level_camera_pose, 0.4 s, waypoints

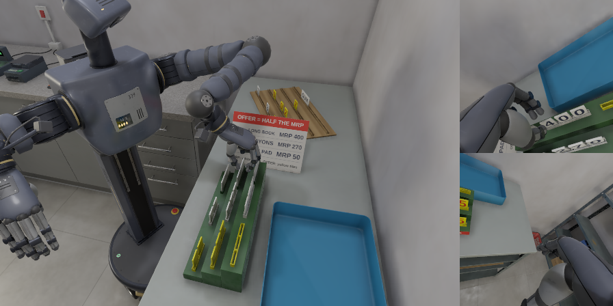R -392 486 332, 0 100 0, 61 0 -79, 96, tips 15 -12 123, 21 106 124, 4 106 125, -13 107 122, -28 104 102. L 31 553 578, 5 100 -5, -99 6 8, 16, tips 15 -31 124, 24 -62 125, 6 -62 125, -10 -40 66, -21 -39 59. Base. Camera 1641, -1 66 76, 100 1 0
R402622333500600500561500421096t500500500i500500500m500500500r500500500l500500500 L508638395505600495401506508016t500500500i500500500m500500500r500500500l500500500 B500500500

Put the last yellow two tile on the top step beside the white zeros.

L523638431504600497400505502016i500499500r500500499
